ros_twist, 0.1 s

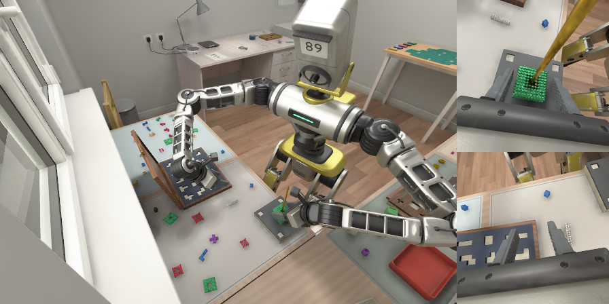R 348 -168 86, -69 14 -71, 19 98 0, 50. L 286 84 66, -13 -69 -71, -98 19 0, 65. Base. Camera 763 273 759, -54 -52 -66, -69 72 0

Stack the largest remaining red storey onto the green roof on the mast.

right_twist: {linear: {x: -0.005, y: -0.013, z: 0.000}, angular: {x: 0.00, y: 0.00, z: 0.00}}
right_gripper: {position: 0.050}
left_twist: {linear: {x: 0.000, y: 0.022, z: 0.008}, angular: {x: 0.00, y: 0.00, z: 0.00}}
left_gripper: {position: 0.065}
cmd_vel: {linear: {x: 0.000, y: 0.000}, angular: {z: 0.00}}
